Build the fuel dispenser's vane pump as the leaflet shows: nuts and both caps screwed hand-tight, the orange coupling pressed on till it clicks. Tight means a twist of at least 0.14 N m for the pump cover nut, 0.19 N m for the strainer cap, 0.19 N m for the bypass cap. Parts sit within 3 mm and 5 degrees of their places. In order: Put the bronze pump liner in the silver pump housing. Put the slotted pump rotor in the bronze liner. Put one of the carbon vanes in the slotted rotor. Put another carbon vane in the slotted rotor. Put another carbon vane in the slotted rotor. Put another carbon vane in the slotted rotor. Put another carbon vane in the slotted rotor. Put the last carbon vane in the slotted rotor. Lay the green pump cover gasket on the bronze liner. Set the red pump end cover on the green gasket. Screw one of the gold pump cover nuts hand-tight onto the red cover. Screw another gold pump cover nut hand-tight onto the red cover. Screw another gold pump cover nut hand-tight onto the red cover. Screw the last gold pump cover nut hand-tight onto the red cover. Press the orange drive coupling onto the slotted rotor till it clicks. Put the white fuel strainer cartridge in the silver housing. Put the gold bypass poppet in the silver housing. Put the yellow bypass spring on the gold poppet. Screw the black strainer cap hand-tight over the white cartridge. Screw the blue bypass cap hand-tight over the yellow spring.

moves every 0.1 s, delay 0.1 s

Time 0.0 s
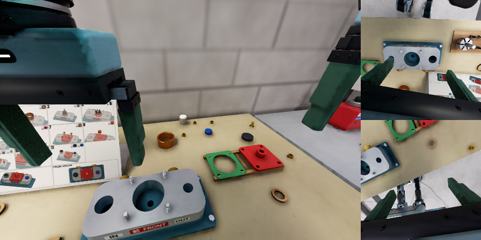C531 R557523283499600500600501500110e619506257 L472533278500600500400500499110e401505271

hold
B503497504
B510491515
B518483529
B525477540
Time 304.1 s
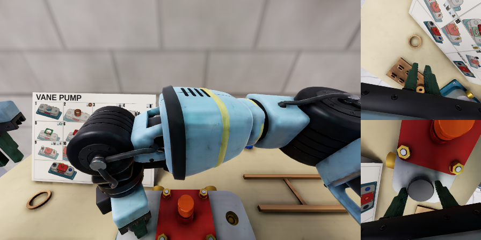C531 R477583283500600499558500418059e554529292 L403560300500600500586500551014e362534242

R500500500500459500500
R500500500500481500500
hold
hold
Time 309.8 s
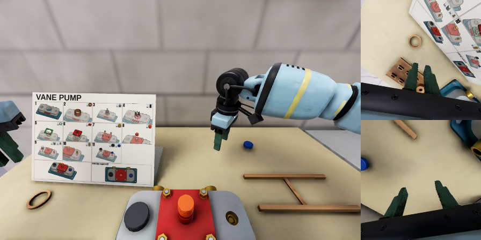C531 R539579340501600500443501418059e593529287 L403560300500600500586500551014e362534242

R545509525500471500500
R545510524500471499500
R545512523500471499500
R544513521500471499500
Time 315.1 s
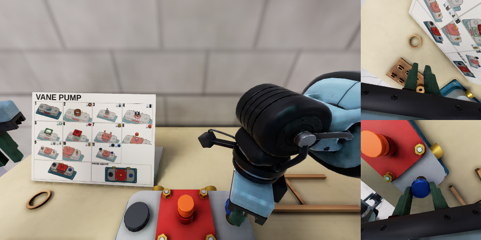C531 R530575283500600498545502589037e606530281 L403560300500600500586500551014e362534242

R501509499501501500500
R501517499
R501517500
R500513500
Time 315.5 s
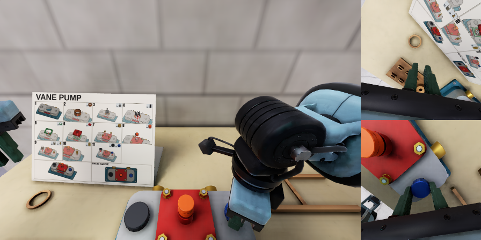C531 R530580283500600499546501589037e606532281 L403560300500600500586500551014e362533242

R500507500
hold
hold
R500503499500523500500e501497499
R500503499500546500500
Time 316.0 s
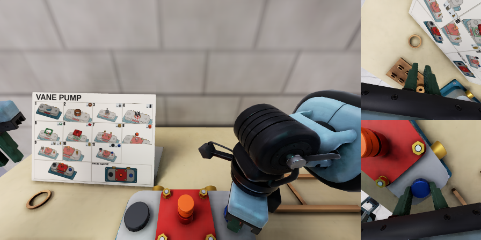C531 R530582283500600499546501589037e607534281 L403560300500600500586500551014e362534242

R500503500500554500500e501490497
R500503500500554500500
R500503500500554500500
R501503500500555500500e501491497
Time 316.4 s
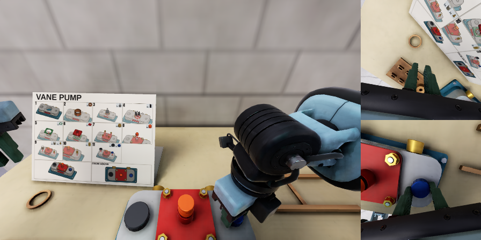C531 R530582283499600500594501534037e607530280 L403560300500600500586500551014e362534242

R501503500500555500500
R501503501500555500500e501491497
R502503501500555500500
R502503500500555500500e501490496
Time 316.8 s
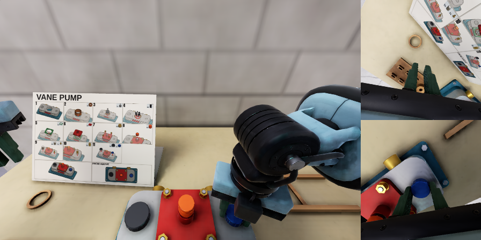C531 R530583283499600500589500455037e607526279 L403560300500600500586500551014e362534242

R503503500500555500500
R503503500499555500500e501489495
R503503500499555500500
R503503499500555499500
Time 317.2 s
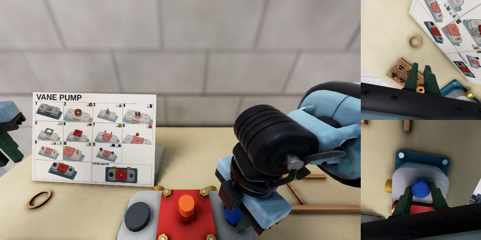C531 R529582283499600499527500404037e607521277 L403560300500600500586500551014e362534242

R504502499499554499500e499490496
R504502499499554499500e499488495
R504502498499555499500e498488495
R504502498499555499500e498488495
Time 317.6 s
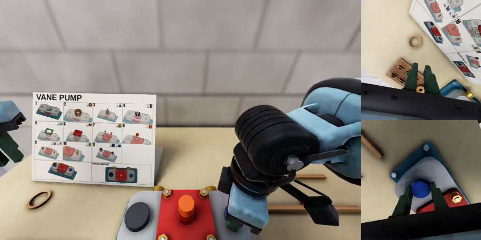C531 R529583283498600500448499415037e606517276 L403560300500600500586500551014e362534242

R503502498498555499500e497489496
R503502498498555500500
R503502498499555500500e497487494
R503502497499555500500
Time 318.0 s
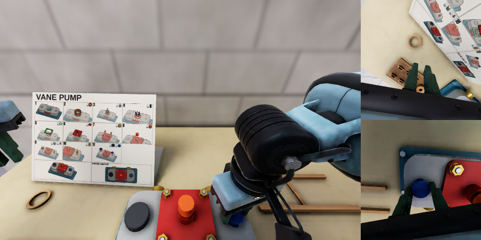C531 R529583283499600500402499481037e605511274 L403560300500600500586500551014e362534242

R503502497498554500500
R502502498498553500500e499496498
R502502498499553500500
R502502498499551500500
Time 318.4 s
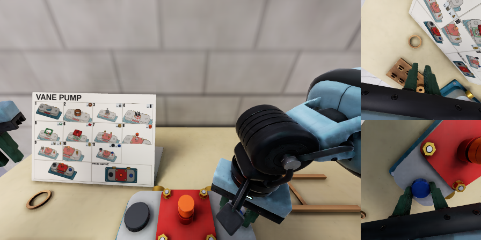C531 R530583283499600500418499558037e603507272 L403560300500600500586500551014e362534242

R502502498499535500500
hold
hold
hold
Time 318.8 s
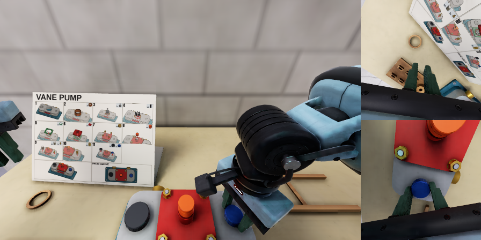C531 R530583283499600500456500590037e603504270 L403560300500600500586500551014e362534242

R501502499499501500510
R501502499499501500508
R501501499500500500500
hold
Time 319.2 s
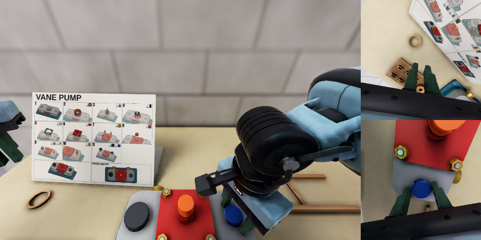C531 R530583283499600499457500590045e602505270 L403560300500600500586500551014e362534242

R499500500
Re501507504
R498500501500490500500e505519510
R499501500500469500500e510538517
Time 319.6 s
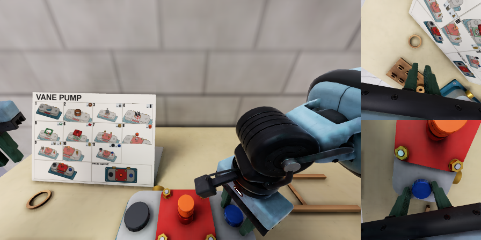C531 R530583283499600500455500589045e603506271 L403560300500600500586500551014e362534242

R500501500500453500500e509537515
R500501500500448500500
R499500500500447500500
R500500500500447500500
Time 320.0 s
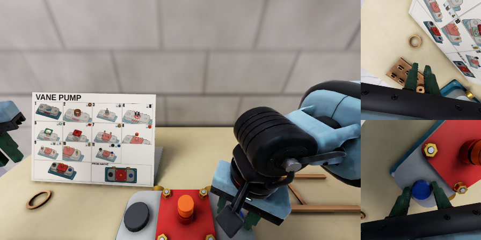C531 R529583283499600499408499540045e606519277 L403560300500600500586500551014e362534242

R500500501500447500500
R500500500500447500500e501509503
R500500499500447500500
R500500499500447500500
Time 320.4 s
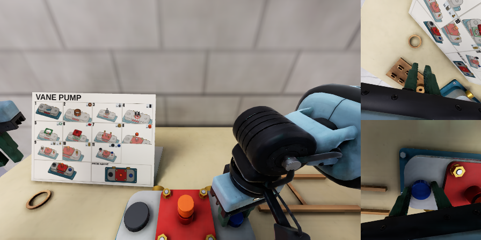C531 R530583283500600499408499461045e606524278 L403560300500600500586500551014e362533242

R499500500500447501500e501507502
R500500501500447501500
R500500500500448500500
R500501500500448500500
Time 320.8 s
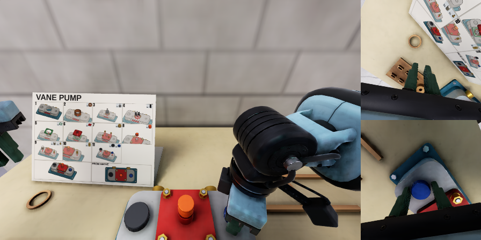C531 R530583283499600499465499406045e607528280 L403560300500600500586500551014e362534242

R500500500500447500500e500507502
R500500500500447500500e501500500
R499500500500447500500
R500500500500447500500e499506502
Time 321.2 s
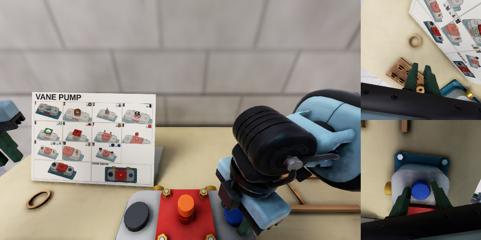C531 R530583283500600499543499410045e607530280 L403560300500600500586500551014e362533242

R500500500500448501500
R500500500500448501500
R500500500500447500500e499507502
R500500500500448500500
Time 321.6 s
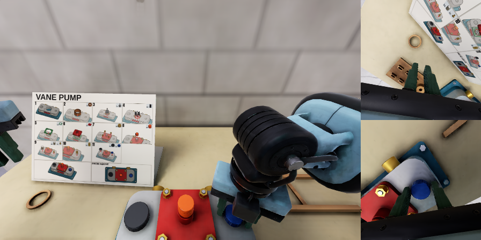C531 R530583283499600499595501468045e607535281 L403560300500600500586500551014e362533242

R500500500500448500500
R500500500500447500500e499507502
R500500500501447500500
R499500500501448500500
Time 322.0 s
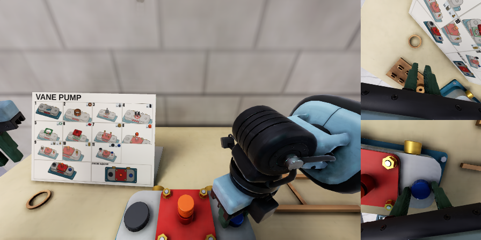C531 R530583283499600499589501546045e606538282 L403560300500600500586500551014e362533242

R499501500500457500500e500504501
R500500500500479500500
R501500500500495500500
hold
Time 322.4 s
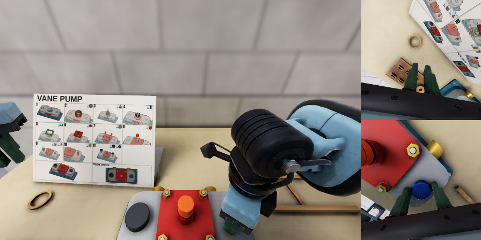C531 R529584283499600499556501583045e606541283 L403561300500600500586500551014e362534242

R500500500500500500460
R500500500500500500460
R500500500500500500460
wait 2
R499500499500500500490
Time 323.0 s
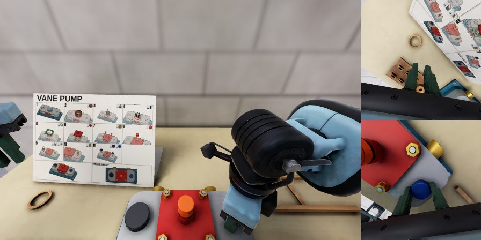C531 R530584283499600499556501583037e606541283 L403561300500600500586500551014e362534242

R499500499500510500490
R499500499500531500490
R499500499500547500500
R500500499499552500500e502491499
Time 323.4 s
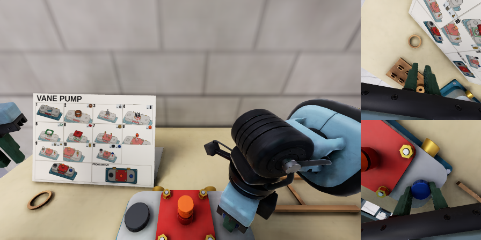C531 R530584283500600500573501569037e606540283 L403561300500600500586500551014e362534242

R500500499499554500500
R500500499500553500500
R500500499500553500500e500491498
R500500499499553500500
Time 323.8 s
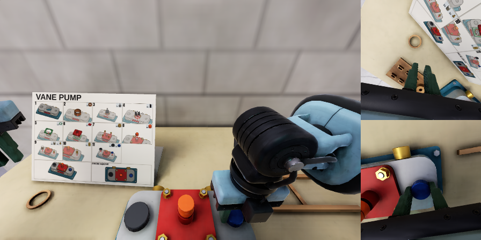C531 R530583283499600500600501496037e606536282 L403560300500600500586500551014e362533242

R500500500499553500500
R500500500500553500500e501489497
R500499499500553500500
R500499499499553500500
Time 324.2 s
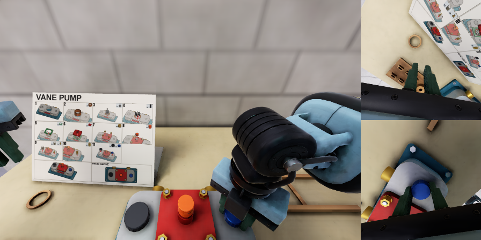C531 R530583283499600500566500425037e607532281 L403560300500600500586500551014e362534242

R500499499499552500500e501490497
R500499499500553500500
R500499499499553500500
R500499499499553500500e500490497
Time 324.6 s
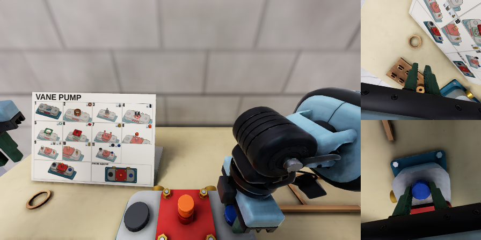C531 R530583283499600500492500400037e607528280 L403560300500600500586500551014e362533242

R500499499500553500500
R501499499499553500500
R501499499499553500500e501490496
R501499499500553500500
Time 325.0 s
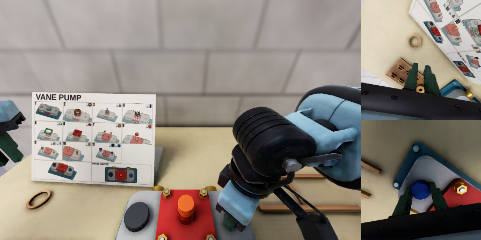C531 R530583283499600500422499437037e607524278 L403560300500600500586500551014e362533242

R501499499500552500500
R501499499499553500500e499489496
R501499499499553500500
R501499499500552500500
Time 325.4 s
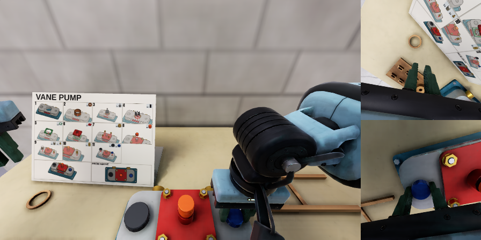C531 R530584283499600499401499513037e606520277 L403560300500600500586500551014e362534242

R501499500500553500500e498488495
R501499500500553500500
R501499500500543500500
R501499500500522500500
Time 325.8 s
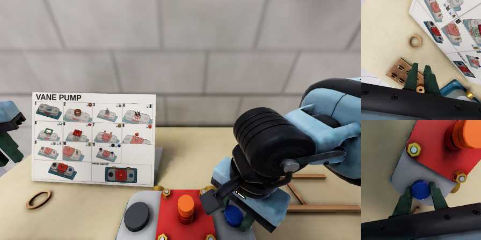C531 R529584283499600500440500580037e605515275 L403560300500600500586500551014e362534242

hold
hold
R501499500500499500510
R501499500500499500509
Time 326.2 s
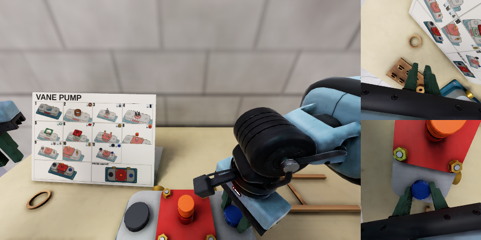C531 R529584283499600500457500590037e605514275 L403560300500600500586500551014e362534242

hold
R500499500
R499500500500498500500
R500500500500480500500e500502501
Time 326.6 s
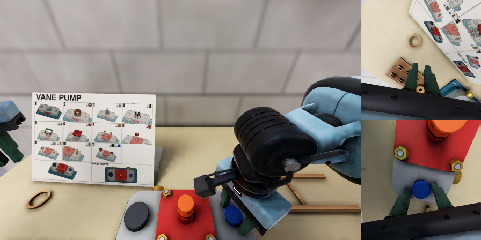C531 R530583283499600500456500590046e605514275 L403560300500600500586500551014e362534242

R500500500500459500500
R500500500500449500500
R500501500500448500500e502511504
R500500500500447500500
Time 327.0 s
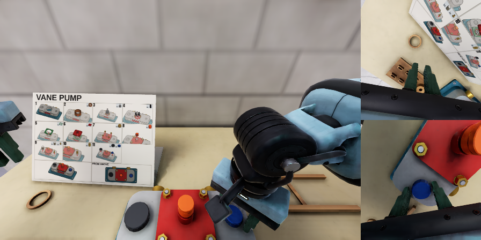C531 R530583283499600499418500557046e606517276 L403560300500600500586500551014e362534242

R500499500500447500500
R500500500500447500500e502509503
R500501500500447500500
R500500500500447500500
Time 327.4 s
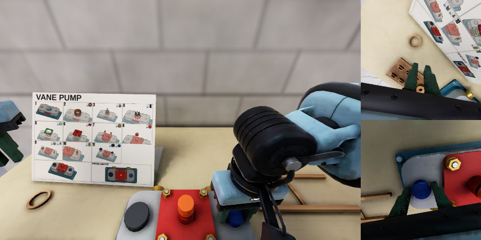C531 R530583283499600499402499481046e606521278 L403560300500600500586500551014e362534242

R499500500500447500500e501511504
R500500500500447500500
R500500500500448500500e501507502
R500500500500448501500
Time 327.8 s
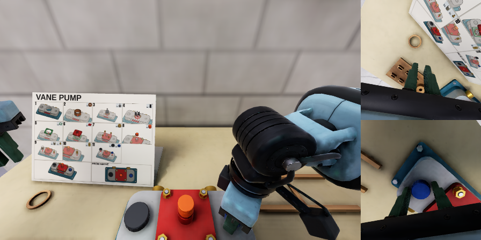C531 R530583283500600499447499416046e606526279 L403560300500600500586500551014e362534242

R499500500500447501500
R500501500500447500500e499509503
R500500500500447500500
R500500500500447500500
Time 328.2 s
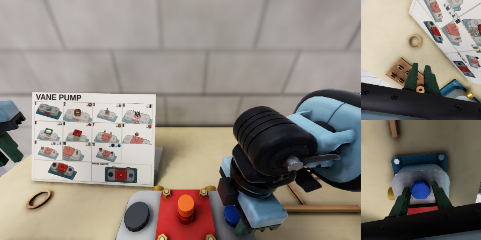C531 R530583283499600499523499403046e607530280 L403560300500600500586500551014e362534242

R500500500500447500500e500507502
R500500500500447500500
R500500500500448500500
R499501500500447500500e499509503
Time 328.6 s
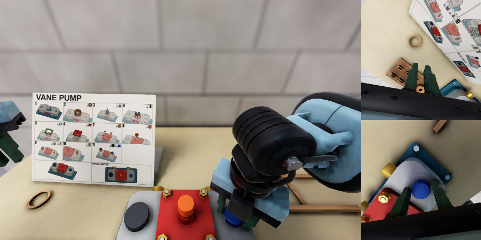C531 R530583283499600499586500450046e607534281 L403560300500600500586500551014e362534242

R500500500500447500500
R500500500500448500500e500505502
R500500500500447500500
R500500500500447500500
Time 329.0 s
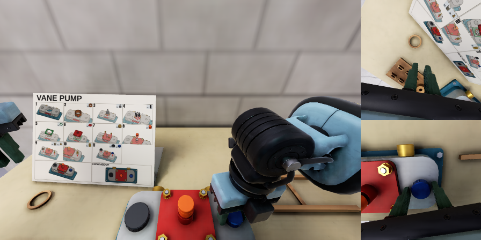C531 R530584283499600499596501527046e606537282 L403560300500600500586500551014e362534242

R500500500500450501500e499507501
R500500500500468500500
R500500499500488500500
hold
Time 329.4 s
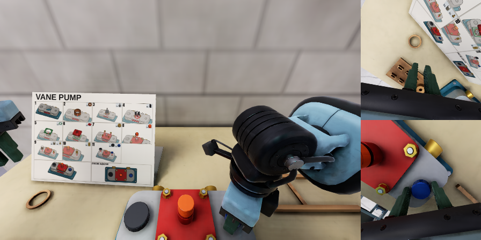C531 R530583283499600499558501582046e606540283 L403560300500600500586500551014e362533242

R500500500500500500460
R500500500500500500460
R500500500500500500461
hold
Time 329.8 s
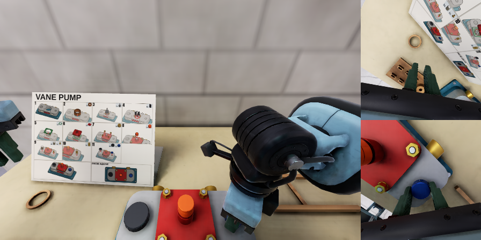C531 R530583283499600499556501583037e606540283 L403560300500600500586500551014e362533242

R499500499500503500500
R499500499500521500500
R499500499500541500500
R500500499500550500500e501492498
